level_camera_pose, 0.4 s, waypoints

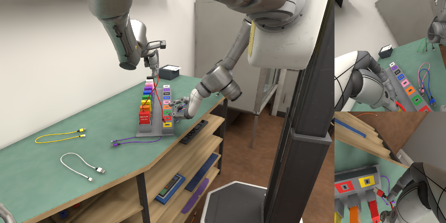R 1 421 789, -85 26 46, -7 81 -58, 11, tips 15 31 135, 16 70 136, 7 47 80, -11 44 71. L -56 280 826, 13 97 19, -10 20 -97, 0, tips 19 -45 123, 20 -54 123, 7 -49 68, -11 -46 60. Base. Camera 1373, -2 48 88, 100 4 0
R500605447415526546493581442011t500500500i500500500m500500500r500500500 L486570457513597519490520403000t500500500i500500500m500500500r500500500 B500500500

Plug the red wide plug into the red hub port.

R498616445417525550472559424011i499501499r500500499 Lt505468481i507528476
